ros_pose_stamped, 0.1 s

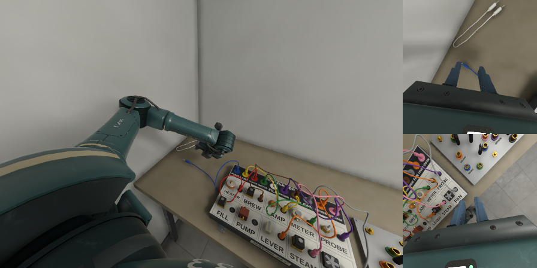R 350 -229 187, 24 -10 -97, -40 -92 -1, 22. L 464 365 117, 22 67 -71, 43 -72 -55, 40. Base. Head 40 34. Camera 97 57 537, 63 53 -56, 64 -76 0
right_pose: {position: {x: 0.3496, y: -0.2286, z: 0.1869}, orientation: {x: 0.970, y: -0.203, z: 0.129, w: 0.024}}
right_gripper: {position: 0.0217}
left_pose: {position: {x: 0.4642, y: 0.3645, z: 0.1173}, orientation: {x: -0.908, y: -0.167, z: -0.186, w: 0.335}}
left_gripper: {position: 0.0397}
base: {forward: 0.0000, left: 0.0000, turn_left: 0.000}
head: {pan: 0.700, tilt: 0.600}

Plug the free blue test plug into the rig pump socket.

right_pose: {position: {x: 0.3497, y: -0.2287, z: 0.1865}, orientation: {x: 0.971, y: -0.202, z: 0.129, w: 0.024}}
left_pose: {position: {x: 0.4571, y: 0.3823, z: 0.1058}, orientation: {x: -0.850, y: -0.332, z: -0.234, w: 0.335}}
